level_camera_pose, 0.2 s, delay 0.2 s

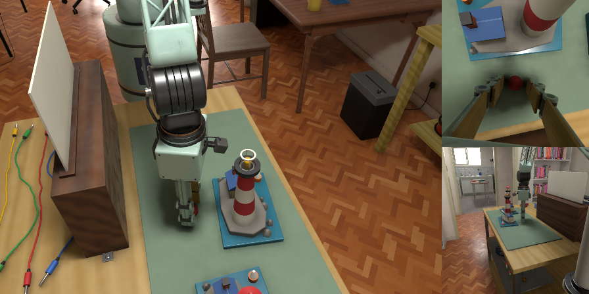R -75 660 479, 0 100 0, -11 0 -99, 55. Camera 696, 0 69 72, 100 0 0
R481665370500600500489500401055

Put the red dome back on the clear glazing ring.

R481665370500600500489500401031
